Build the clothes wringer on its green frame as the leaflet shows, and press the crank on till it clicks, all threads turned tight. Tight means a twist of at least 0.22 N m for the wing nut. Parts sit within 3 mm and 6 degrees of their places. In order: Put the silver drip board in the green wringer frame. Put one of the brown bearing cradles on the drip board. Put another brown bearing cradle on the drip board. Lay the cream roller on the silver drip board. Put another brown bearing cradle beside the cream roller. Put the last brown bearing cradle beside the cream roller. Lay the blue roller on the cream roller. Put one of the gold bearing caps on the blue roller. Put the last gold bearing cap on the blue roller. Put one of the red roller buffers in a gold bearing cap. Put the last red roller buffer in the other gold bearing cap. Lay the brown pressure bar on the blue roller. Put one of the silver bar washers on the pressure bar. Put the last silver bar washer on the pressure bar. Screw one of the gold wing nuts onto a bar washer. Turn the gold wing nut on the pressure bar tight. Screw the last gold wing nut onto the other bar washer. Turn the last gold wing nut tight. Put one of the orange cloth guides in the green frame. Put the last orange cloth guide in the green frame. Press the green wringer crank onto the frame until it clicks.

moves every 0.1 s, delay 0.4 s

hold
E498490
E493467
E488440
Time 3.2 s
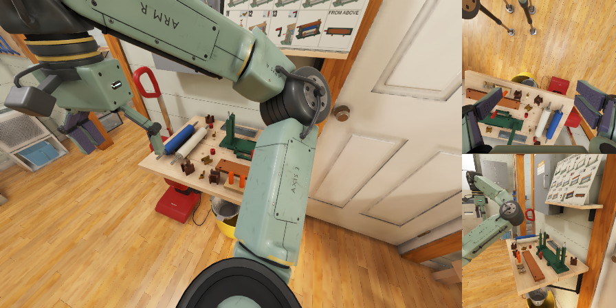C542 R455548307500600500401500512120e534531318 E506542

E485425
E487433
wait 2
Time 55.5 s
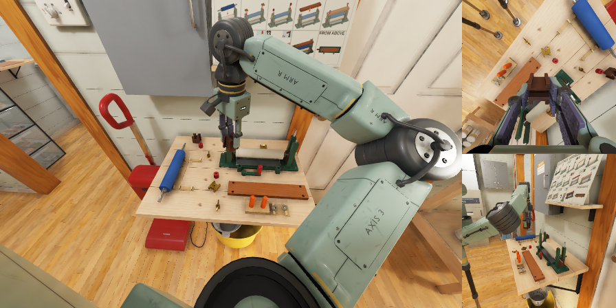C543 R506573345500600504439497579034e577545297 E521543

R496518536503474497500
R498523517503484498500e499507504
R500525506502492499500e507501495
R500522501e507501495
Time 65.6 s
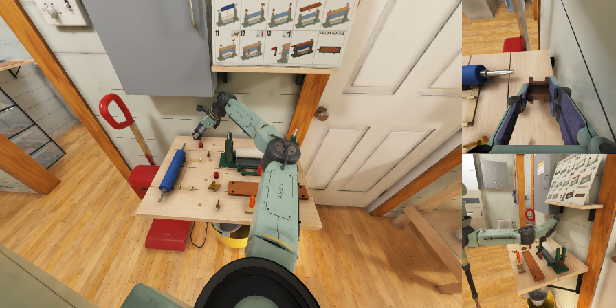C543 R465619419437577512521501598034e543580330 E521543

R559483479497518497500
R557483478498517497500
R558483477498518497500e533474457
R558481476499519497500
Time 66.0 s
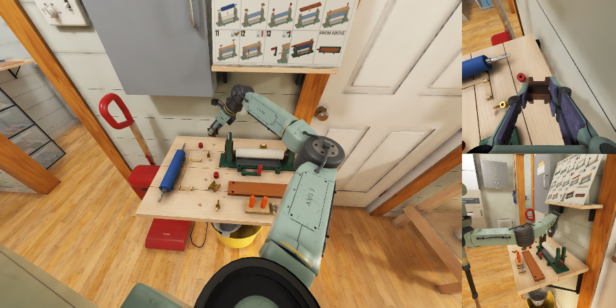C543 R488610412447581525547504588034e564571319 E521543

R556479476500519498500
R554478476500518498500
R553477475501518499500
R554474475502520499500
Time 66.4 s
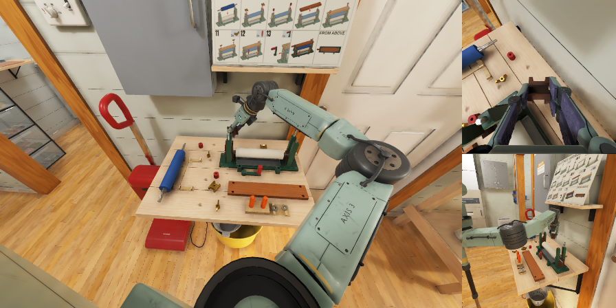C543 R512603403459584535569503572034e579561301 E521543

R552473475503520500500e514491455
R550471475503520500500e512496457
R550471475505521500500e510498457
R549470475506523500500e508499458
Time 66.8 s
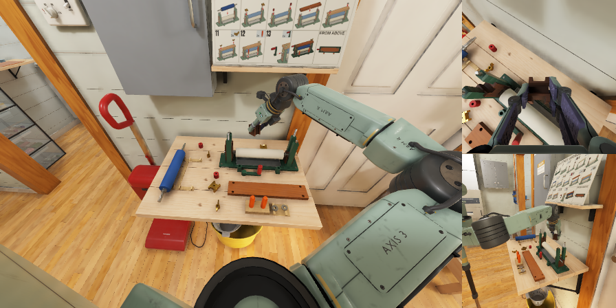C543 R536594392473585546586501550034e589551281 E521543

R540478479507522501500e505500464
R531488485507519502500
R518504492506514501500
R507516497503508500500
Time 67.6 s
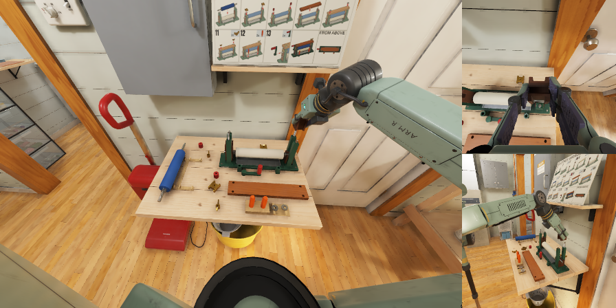C543 R571576373504575566600500494034e595547249 E521543

R500506500
R500504500
hold
hold
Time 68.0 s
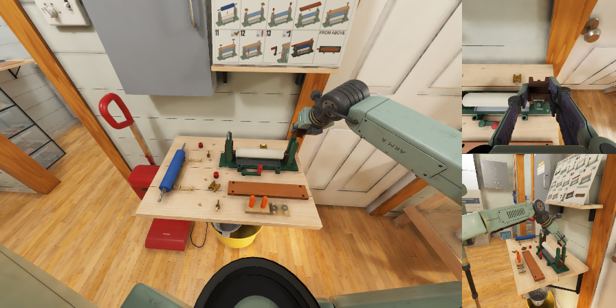C543 R571584373506575566600500492034e596550247 E521543

hold
hold
hold
R500503500501501500500
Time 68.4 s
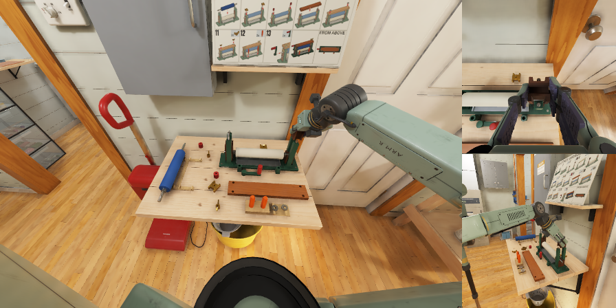C543 R571586373506575566600500492034e596551247 E521543

R499505500
R499507500
R500506500
R501507500
R501509500
R500515500
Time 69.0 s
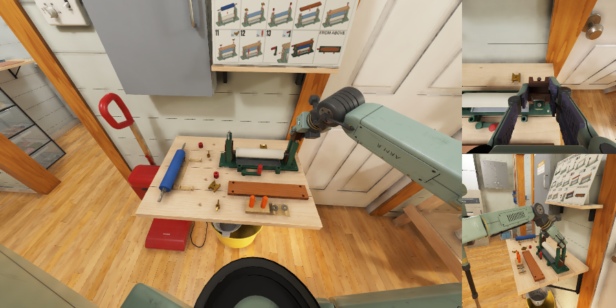C543 R571588373506574567600500491034e596551247 E521543

R499522500
R500528500
R500530500
R500526500
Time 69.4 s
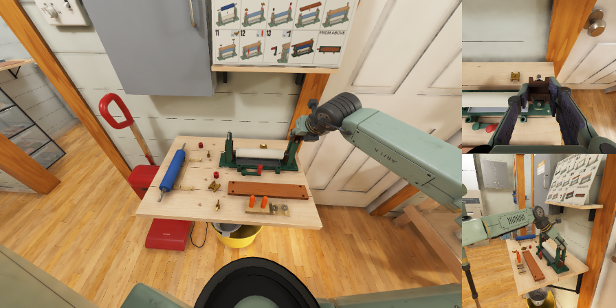C543 R571591373506574567600500491034e597552247 E521543

R499521500
R500514500
R500509500
R500505500
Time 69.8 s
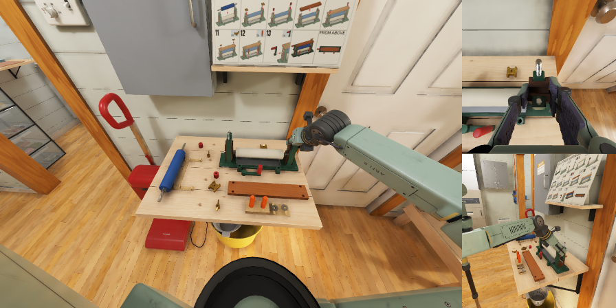C543 R571603374506574567600500491034e598557247 E521543

R500503500
hold
hold
hold
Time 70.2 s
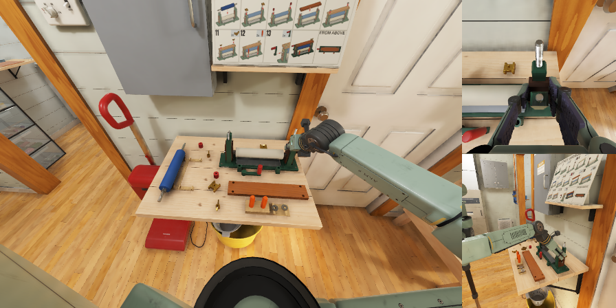C543 R571608374506574567600500491034e599560248 E521543

R500500500500500500510
R501500500500500500505
hold
hold
hold
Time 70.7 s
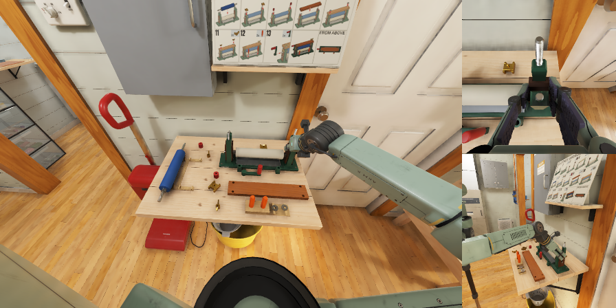C543 R571609374506574567600500491034e599561248 E521543

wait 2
R500494494
R499488488500500500517
R499481483
R498477479
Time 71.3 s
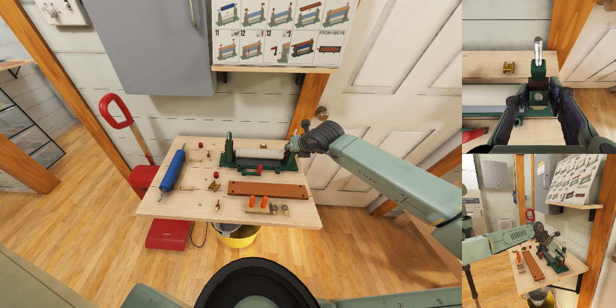C543 R571609374506574567600500491039e599561248 E521543

R496473475499500500500
R491470471498500500500
R482467465497500500500
R473465460496500500500
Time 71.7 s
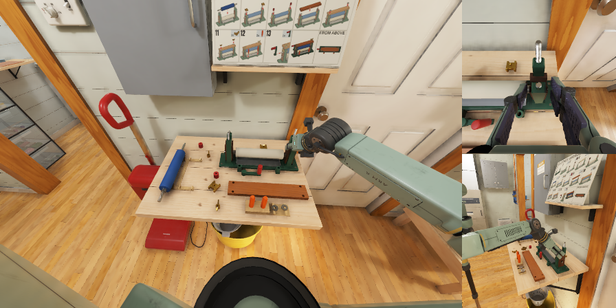C543 R571603368506574567600500491047e599559243 E521543

R463469460495500500500e490480483
R454473461494500500500e495488495
R447481466493500500500e499491511
R442487471492500501500e500489525
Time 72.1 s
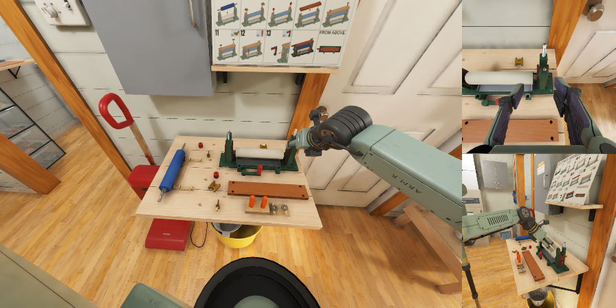C543 R565590355507576565600499490056e596552233 E521543

R438493476492499501500e501491543
R436497480492499500500e501494562
R434502485491500500500e495492578
R433506490490500501500e486496592
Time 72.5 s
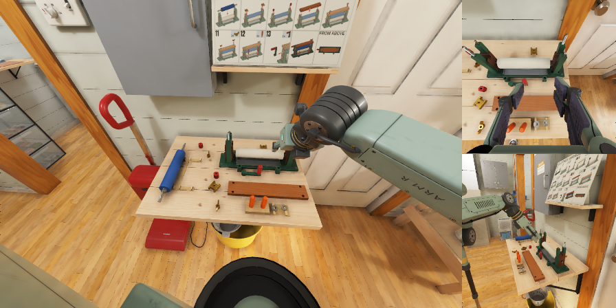C543 R549580341507580559599498490056e593546229 E521543

R433510495490500501500e475497595
R434514499490500501500e464497590
R435517503490500501500e455495580
R436519507490500501500e450504576
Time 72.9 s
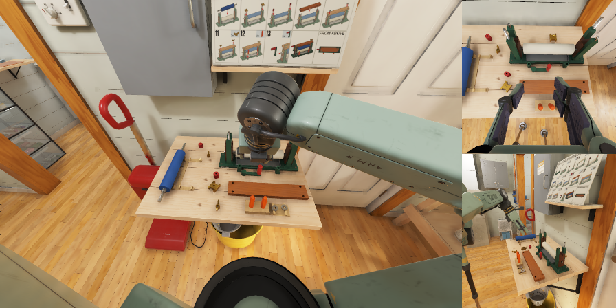C543 R522579332507586550600498491056e592542253 E521543

R438522512490500502500e448507565
R441525516490499502500e449506551
R443527521490499502500e449508543
R447528525490500502500e452514538
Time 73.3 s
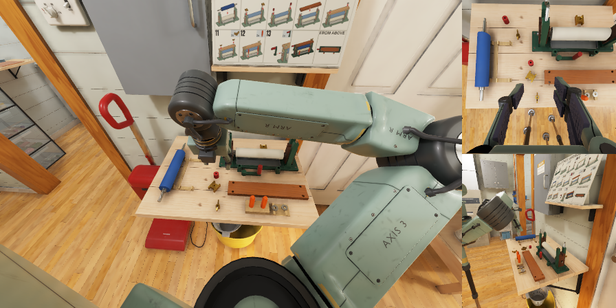C543 R491585332506593535599497490056e579539290 E521543

R450531531489500503500
R455532535490500503500
R462532536492500503500
R468530536493499502500
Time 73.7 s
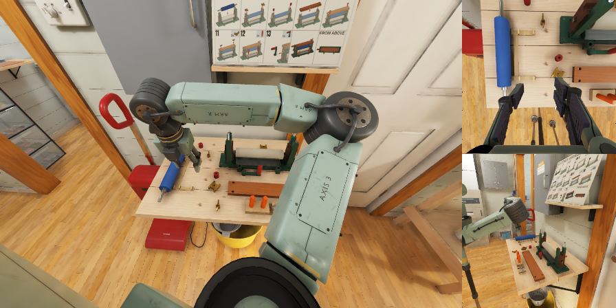C543 R466596340504598520600497491056e556542315 E521543

R479524530495499502500
R487517522497500502500
R494510515499500502500
R496506510499500501500
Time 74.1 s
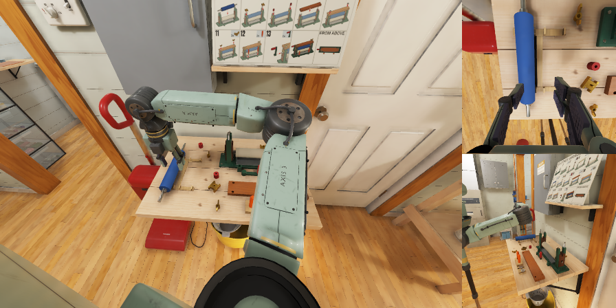C543 R449609354502600506600498491056e537551328 E521543

R499504506
R499502503
hold
hold
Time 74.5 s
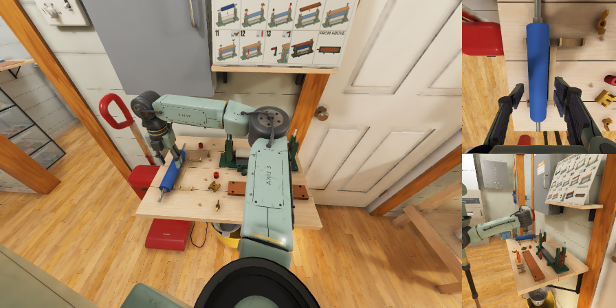C543 R443615362500600500600500491056e529557332 E521543

hold
R501509501
R501517501
R500518501
R500513500
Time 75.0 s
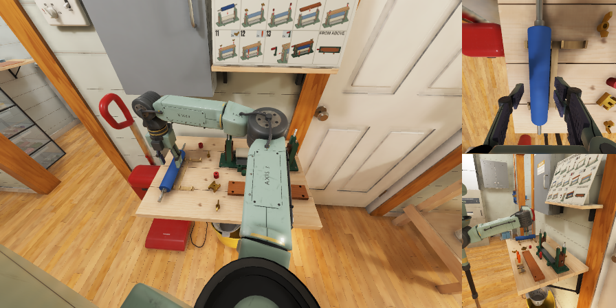C543 R443616363500600500600500491056e528558332 E521543

R500508500
R500505500
hold
hold
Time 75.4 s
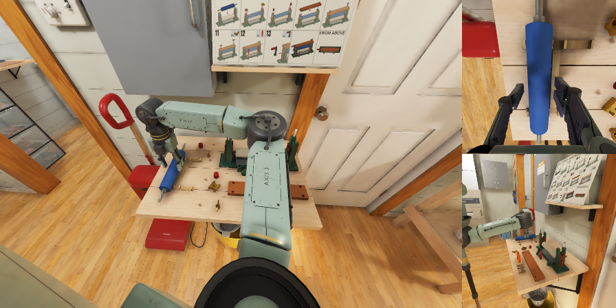C543 R443622364500600500600500491056e528561333 E521543

R500500500500500501477
hold
hold
hold
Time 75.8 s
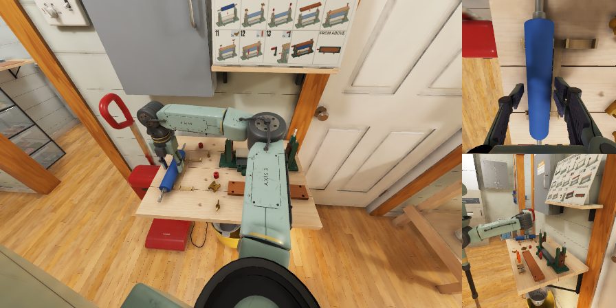C543 R443624364500600500600500491056e528562333 E521543

hold
hold
hold
hold
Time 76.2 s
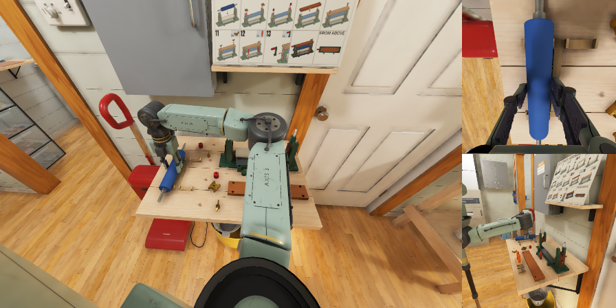C543 R443624364500600500600501491044e529562333 E521543

R500489500500498500500
R503476501500494499500
R512461503501486500500
R522451504502479500500
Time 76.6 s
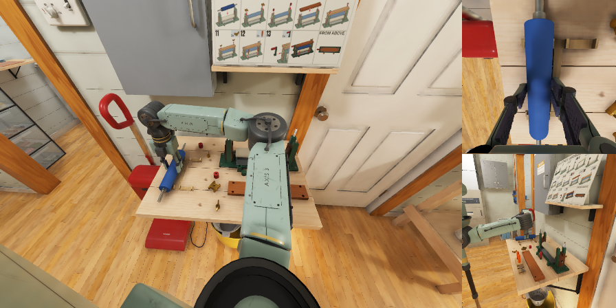C543 R443624364500600500600501491044e529562333 E521543

R532448505503474499500
R538450506503473499500e527485488
R543453508502472499500
R548455509502471498500
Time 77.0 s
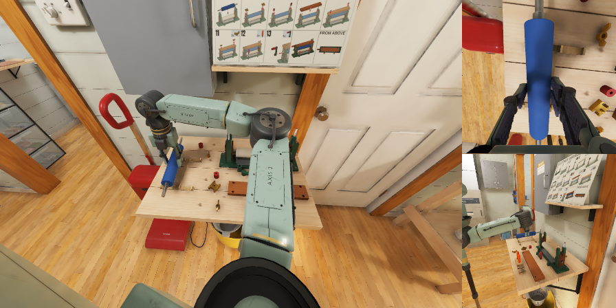C543 R447613364500600501600500506044e530558332 E521543

R551459509503471498500
R552464508503471498500
R555468509502471497500
R557471510502471497500
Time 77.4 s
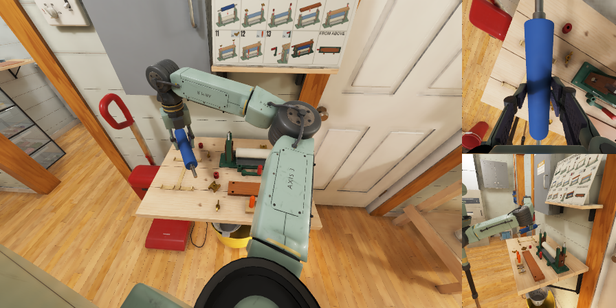C543 R463593367500600505589498545044e541551326 E521543

R558476509502472497500e530492476
R561480510503471496500e530491473
R560485509503473496500e528498476
R562489509502474496500e528503476
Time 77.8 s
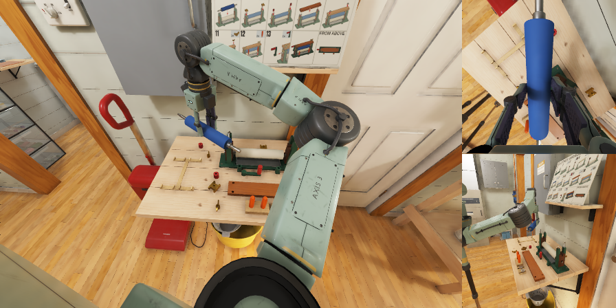C543 R486578370500600508562493578044e555548318 E521543

R562497509501481497500e526498473
R560505507501488498500e524500474
R550516505501494499500e522509479
R536527503
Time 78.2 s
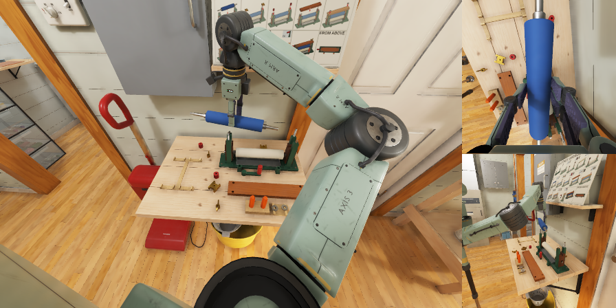C543 R508571374501599512529488595044e567546308 E521543

R518530502
R506527500500500499500
R499526500
R499525499
